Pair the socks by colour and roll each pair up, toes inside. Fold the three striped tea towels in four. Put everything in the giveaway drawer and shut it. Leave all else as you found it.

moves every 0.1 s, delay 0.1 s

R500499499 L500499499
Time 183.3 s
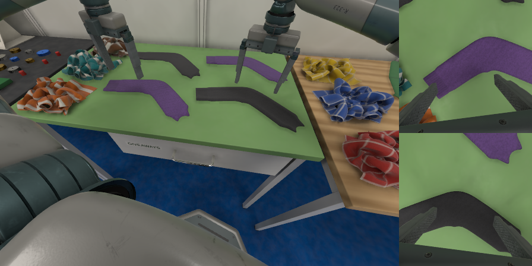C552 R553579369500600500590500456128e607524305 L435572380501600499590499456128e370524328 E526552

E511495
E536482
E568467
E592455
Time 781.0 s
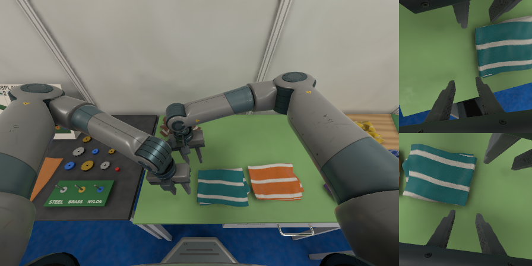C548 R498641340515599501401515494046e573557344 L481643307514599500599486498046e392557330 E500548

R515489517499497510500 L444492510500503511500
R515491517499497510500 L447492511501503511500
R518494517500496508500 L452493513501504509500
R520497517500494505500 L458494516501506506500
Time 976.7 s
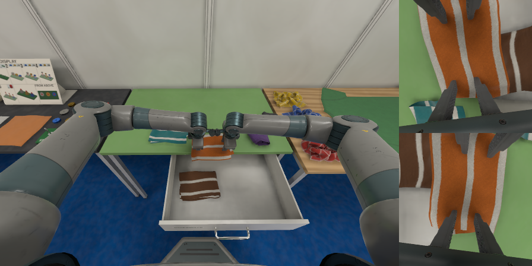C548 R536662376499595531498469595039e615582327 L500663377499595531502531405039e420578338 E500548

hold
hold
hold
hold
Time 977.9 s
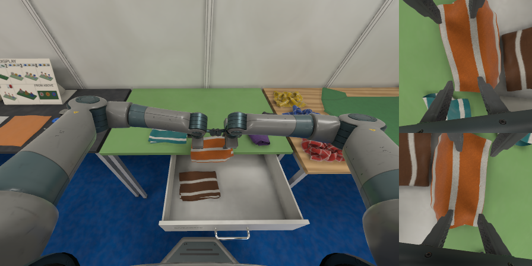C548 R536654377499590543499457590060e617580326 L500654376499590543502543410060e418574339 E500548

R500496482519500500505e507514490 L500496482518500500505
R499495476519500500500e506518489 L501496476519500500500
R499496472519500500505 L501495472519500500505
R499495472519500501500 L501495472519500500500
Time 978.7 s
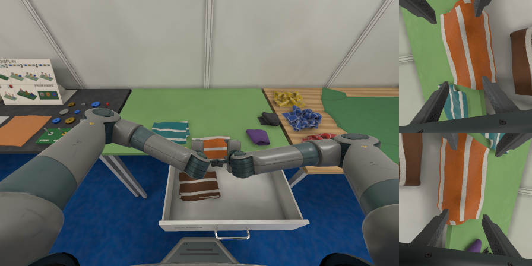C548 R537653364499566575499425566080e621592318 L500653363498566575501575434080e422585337 E500548

R499514484519500500505 L500515483519500500505e522530491
R499518487519500500500 L500519487519500500500e521532489
R499520490519500500500 L500520490518500500500e519531489
R499521494514500500500 L500521495513500500500
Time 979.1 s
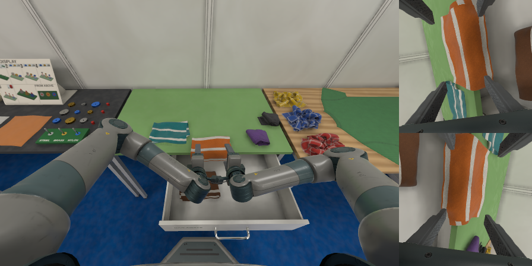C548 R537658359499547588499412547085e618606312 L500659359498547588500589453085e431596333 E500548

R499521499e493516493 L500521498e503525488
R499521503e495509497 L499521503e494524485
R499521506501500500503e495505499 L499522505501500500503e488525484
R499520507 L499520508e490519487
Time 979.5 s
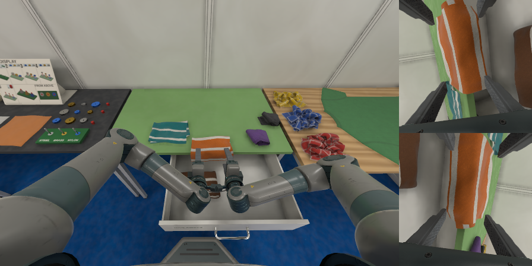C548 R536665360499541591499409541088e616610310 L500665359498541591500591459087e431604329 E500548

R499516509 L499517508500500500503
R499512510 L499512510
R500508511500500500504 L499508511
R499505513 L500505513
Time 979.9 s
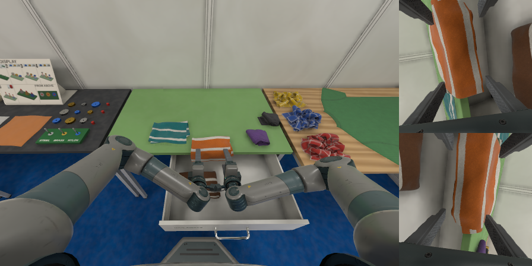C548 R536670362499541591500409541092e615611310 L500670362498541591500591459090e429608327 E500548

R500503514 L499503513
R499501510 L499501510
L499500505500500499503
hold
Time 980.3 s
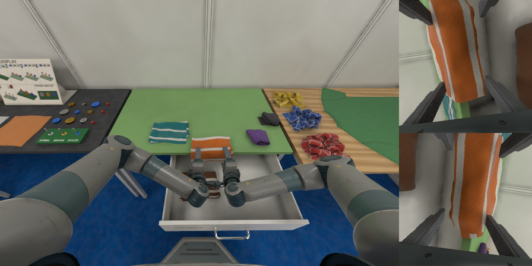C548 R536671367499541591500409541092e615611310 L500671366498541591500591459092e429607327 E500548

L500499500
hold
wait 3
R499500501500500500506 L500500501500500500505
R499500503500500500512 L500500503500501500511
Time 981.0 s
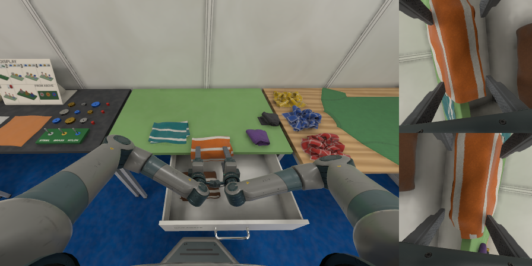C548 R536671367499541591500409541094e615611310 L500671366498541591501591459094e428607327 E500548

R498500506 L500500505
R499499508 L500499507
R499499512 L499499511
R499499515 L499499515e501493505
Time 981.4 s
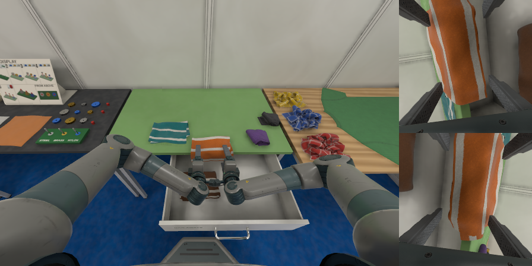C548 R536672369499541591500409541104e614610311 L500672368499541591501591459104e428606328 E500548

R499499516e497493508 L499499516
R499498515500500500495 L499499515500500501496
R499496510 L500496509
R500493505500500500494 L500493504500500500495
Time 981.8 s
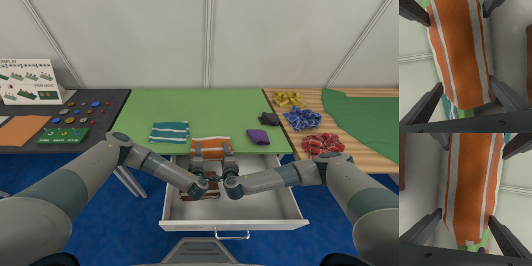C548 R536672374499541591500409541099e614608313 L500672373499541591500591459100e428604329 E500548

R499490500 L500489500
R500487497500500500490 L499487498500500500493
R500487495500500500492 L499487495
R500487493500500500495 L499488493500500500492
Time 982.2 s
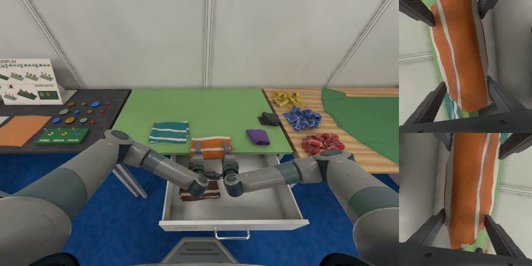C548 R536669374499541591500409541085e614607313 L500669374499541591500591459088e428602330 E500548

R500488490 L499489490
R500488488500500500494 L499489488501500500494
R499488488 L499488488
R499488488500500500494 L500487488500500500494
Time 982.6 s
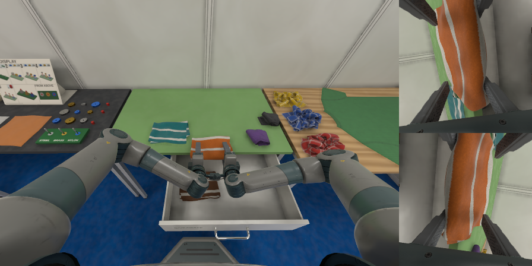C548 R536666372498541591500409541074e616606313 L500666371499541591500591459074e427602330 E500548

R499488489 L500487489
R500488489501500500495e501496502 L500488490500500500496
R500490490e501497502 L499490490
R499492490500500500496 L499492490501500500495e502498502
